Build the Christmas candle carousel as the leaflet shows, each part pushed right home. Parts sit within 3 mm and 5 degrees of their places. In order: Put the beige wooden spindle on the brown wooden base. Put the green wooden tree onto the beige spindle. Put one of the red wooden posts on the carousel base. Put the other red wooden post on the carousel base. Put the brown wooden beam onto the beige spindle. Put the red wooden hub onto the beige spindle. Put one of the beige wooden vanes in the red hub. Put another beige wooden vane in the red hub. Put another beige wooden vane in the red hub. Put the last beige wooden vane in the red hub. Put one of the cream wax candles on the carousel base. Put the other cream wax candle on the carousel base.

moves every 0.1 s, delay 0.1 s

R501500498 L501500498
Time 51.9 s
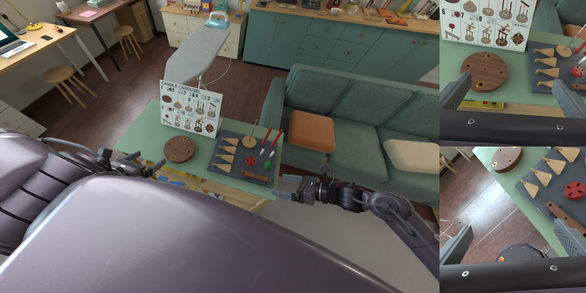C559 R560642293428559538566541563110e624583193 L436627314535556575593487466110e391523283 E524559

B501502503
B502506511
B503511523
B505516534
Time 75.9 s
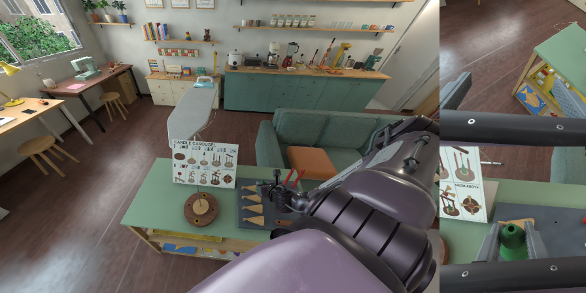C543 R549656353488566575599500516030e610551307 L395632213455556570578487561110e398528159 E466543

R451481496500488501500
R451481495500488500500
R451481495500488500500
R451482495499488501500
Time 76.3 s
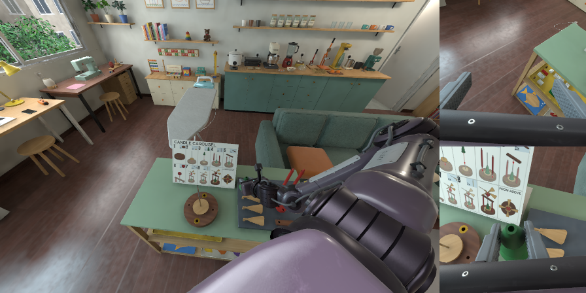C543 R526647351475565571594499534030e610553307 L395632213455556570578487561110e398528159 E466543

R451483495499488501500
R451483495500488500500
R451484494500488500500
R450485494500488501500
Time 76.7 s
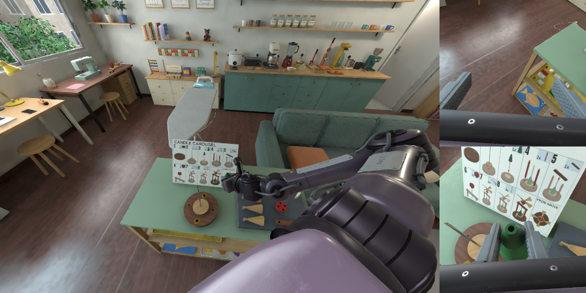C543 R503639349462566565586499550030e608563308 L395632213455556570578487561110e398528159 E466543

R450488495500488501500
R450491495500488500500
R453495495499488500500
R460500495499490501500
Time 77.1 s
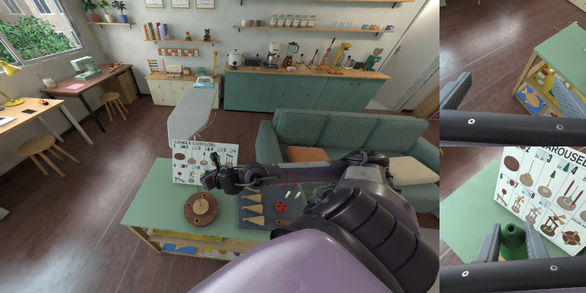C543 R480634348451566557576500565030e599583311 L395632213455556570578487561110e399528159 E466543

R477511497500494501500
R492519498500497500500
R501515498
hold
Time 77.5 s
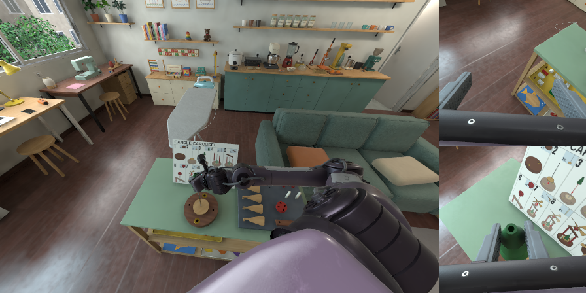C543 R473639347448566554572500570030e595589311 L396632213455556570578487561110e399528159 E466543

hold
hold
hold
hold
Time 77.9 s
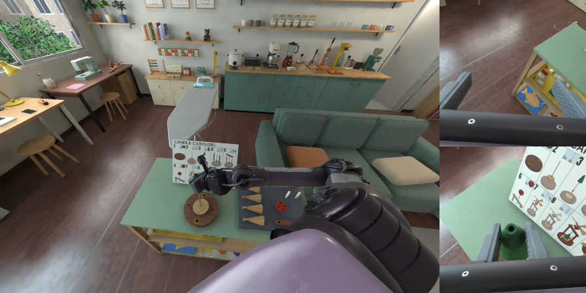C543 R473639347448566554572500570030e594589311 L395632213455556570578487561110e399528159 E466543

hold
R504501500
hold
hold
hold
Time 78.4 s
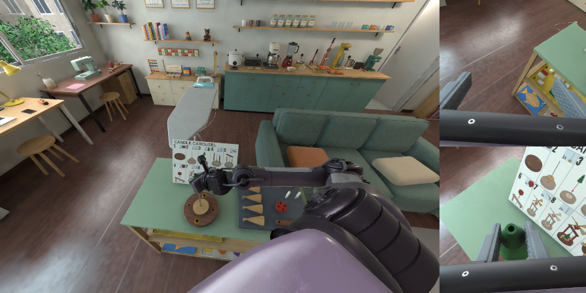C543 R473639347448566554572500570030e595589311 L395632213455556570578487561110e399528159 E466543

R503504500
R503507500
R503509500
R503510500
R503507500
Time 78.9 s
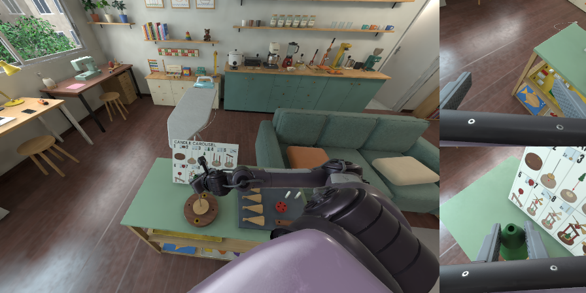C543 R473642347448566554572500569030e594590311 L395632213455556570578487561110e399528159 E466543

hold
hold
R503516499
R503531499
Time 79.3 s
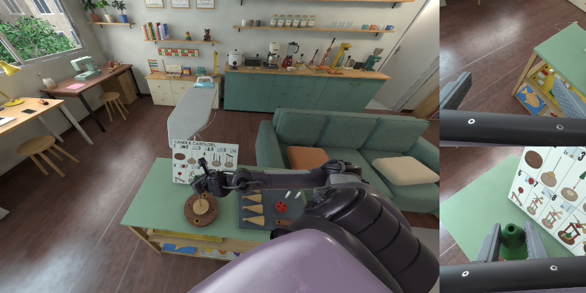C543 R473643347448566554572500570030e594590310 L395632213455556570578487561110e399528159 E466543

R503537500
R502538500
R502540499
R503540499
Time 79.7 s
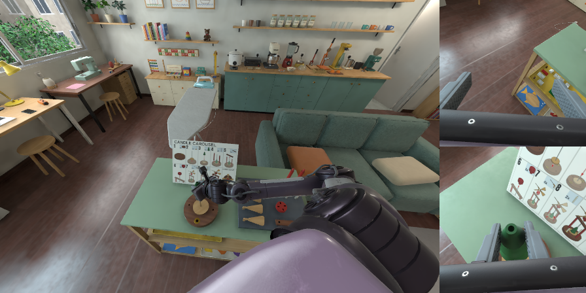C543 R473660347448566554572500570030e591596308 L395632213455556570578487561110e399528159 E466543

R503539499
R502539499
R502539499
R502539499
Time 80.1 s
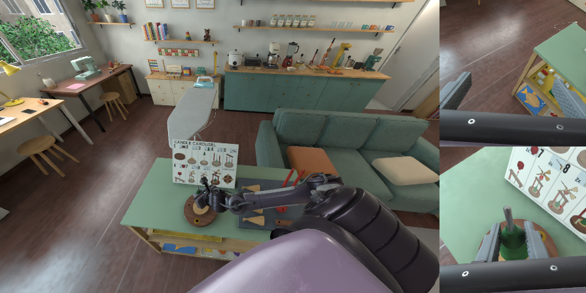C543 R473677347448566554572500570030e586603306 L395632213455556570578487561110e399528159 E466543

R502537499
R502534499
R503525499
R502515500
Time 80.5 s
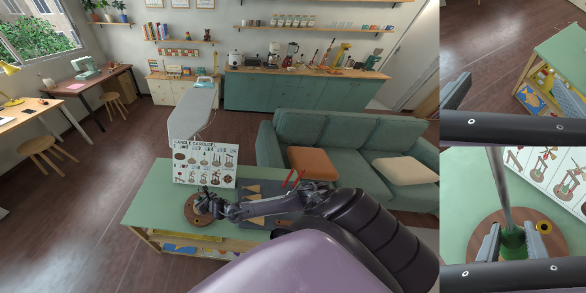C543 R473692346448566554572500570030e580609303 L396632213455556570578487561110e399528159 E466543

R502509500
R502506500
hold
R503504499
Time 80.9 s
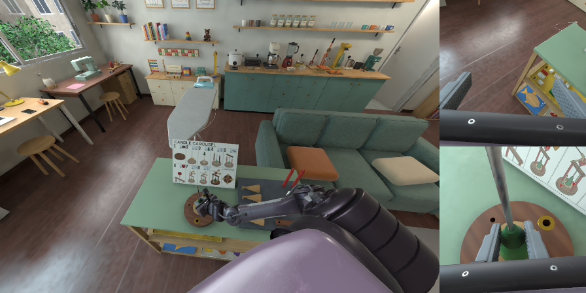C543 R473695347447566554572500569030e579610303 L396632213455556570578487561110e399528159 E466543

hold
hold
R503504499500500500515
hold
hold
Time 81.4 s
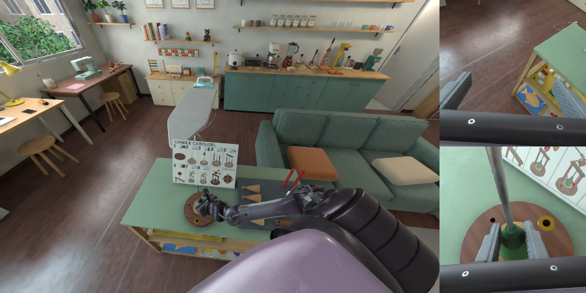C543 R473695347447565555572500569030e579610303 L395632213455556570578487561110e399528159 E466543

hold
hold
hold
R505496496
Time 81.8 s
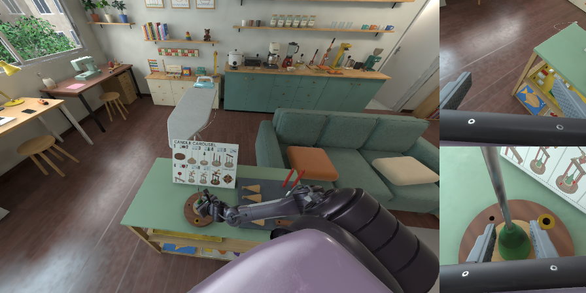C543 R474696347447566554572500569045e579610302 L396632213455556570578487561110e399528159 E466543

R511488490
R520481485500501500500
R529477484500502500500
R538479491499505499500
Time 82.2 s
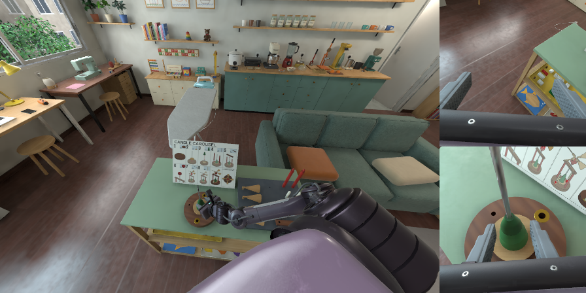C543 R481688341448566555573500568045e588604303 L396632213455556570578487561110e399528159 E466543

R546486503498509499500
R551491513498511499500
R553492516498512499500
R553492516498513498500
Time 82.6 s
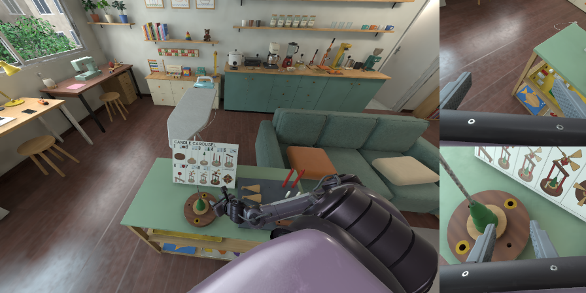C543 R502682345458568560583501556045e599592303 L395632213455556570578487561110e398528159 E466543

R552492516498513498500
R552492515498512499500
R553493515498512499500
R553493515498513499500
